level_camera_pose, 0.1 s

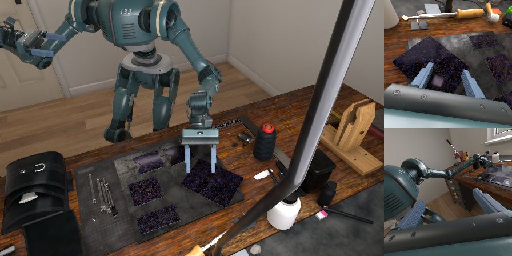R -523 390 961, 99 17 -1, -3 10 -99, 110. L 13 607 527, -1 67 -74, -100 1 2, 65. Camera 649, -1 64 76, 100 2 0
R369597490599517499497510401110 L503652382499567426400501502065

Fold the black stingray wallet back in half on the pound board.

L502651382487567427402502520065
